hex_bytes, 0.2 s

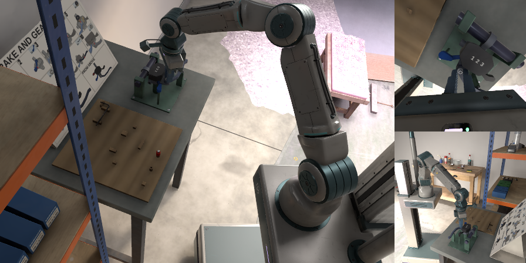R 29 906 878, 0 100 0, -33 -1 94, 12. Base. Camera 1861, 11 80 58, 99 -14 0

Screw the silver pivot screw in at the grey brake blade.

7EF7F57D780280628EE49800800800
